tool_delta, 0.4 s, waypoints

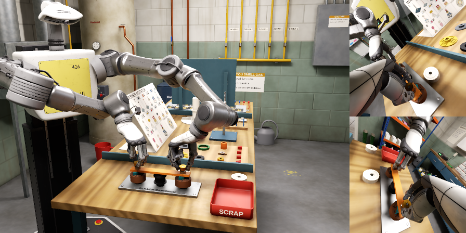R -140 451 1033, -1 100 0, 60 0 -80, 19, tips 16 33 134, 25 68 134, 6 69 135, -11 45 61. L 25 451 990, 0 100 0, 89 0 -46, 19, tips 16 -33 134, 26 -69 136, 6 -68 134, -11 -47 60. Base. Camera 1324, 0 26 96, 100 1 0

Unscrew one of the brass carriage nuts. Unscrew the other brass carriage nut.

R499500499500500401484t501523492i499492497m500489495r500502499 L501499499500500401485t502475491i497514495m500509496r500500500 B500500500
